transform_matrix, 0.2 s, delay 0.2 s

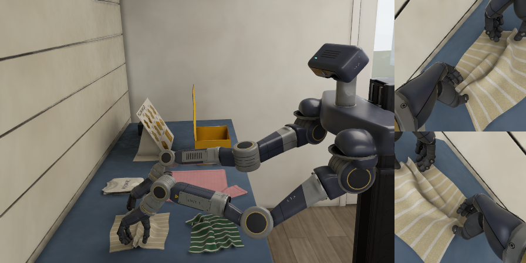R 745 -103 17, 6 2 -100, 94 33 7, 33, tips 15 21 124, 21 69 126, 4 69 125, -12 70 122, -28 72 109. L 733 83 24, 2 -1 -100, -96 27 -2, 38, tips 15 -21 125, 21 -73 125, 4 -73 125, -13 -74 122, -28 -76 109. Base. Camera 487 1208 728, 2 -96 -29, -100 -1 -4
right matrix: -0.332 0.941 0.062 0.745 0.943 0.331 0.022 -0.103 0.000 0.066 -0.998 0.017; gripper: 0.033; thumb: 0.015 0.021 0.124; index: 0.021 0.069 0.126; middle: 0.004 0.069 0.125; ring: -0.012 0.070 0.122; little: -0.028 0.072 0.109
left matrix: -0.267 -0.963 0.021 0.733 -0.964 0.267 -0.010 0.083 0.004 -0.023 -1.000 0.024; gripper: 0.038; thumb: 0.015 -0.021 0.125; index: 0.021 -0.073 0.125; middle: 0.004 -0.073 0.125; ring: -0.013 -0.074 0.122; little: -0.028 -0.076 0.109
base: 0.000 0.000 0.000

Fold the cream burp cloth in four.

right matrix: -0.332 0.943 0.003 0.747 0.943 0.332 0.002 -0.103 0.001 0.004 -1.000 0.013; gripper: 0.050; thumb: 0.015 0.010 0.123; index: 0.021 0.075 0.126; middle: 0.004 0.075 0.125; ring: -0.012 0.075 0.122; little: -0.028 0.077 0.109
left matrix: -0.268 -0.963 0.022 0.733 -0.963 0.268 -0.009 0.083 0.003 -0.023 -1.000 0.012; gripper: 0.037; thumb: 0.015 -0.021 0.124; middle: 0.004 -0.073 0.126; ring: -0.013 -0.073 0.121
